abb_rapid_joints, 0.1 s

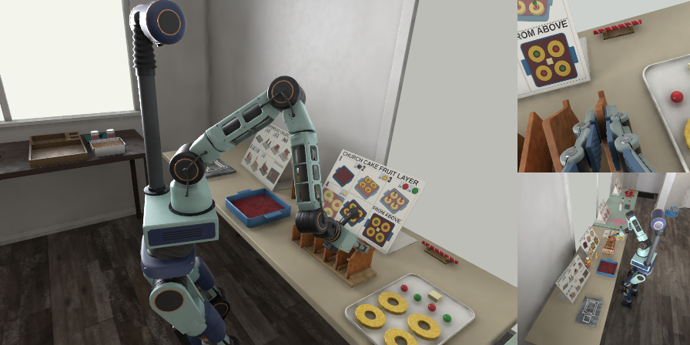R joints 17 48 -33 120 -67 -68 -150, 539 -226 122, 79 23 -58, 28 -96 1, 7. Torso joints 385. Base. Camera -37 -967 731, 27 88 -38, 96 -27 3
MoveAbsJ [16.9,47.8,-32.8,119.7,-67.4,-67.7,-150.5], vmax, fine, tool0;
g_MoveTo 6.9;
Set_torso [384.8];
Set_base [0.0,0.0,0.0];

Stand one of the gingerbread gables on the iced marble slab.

MoveAbsJ [16.5,45.9,-33.4,120.3,-68.7,-67.2,-149.3], vmax, fine, tool0;
g_MoveTo 0.0;
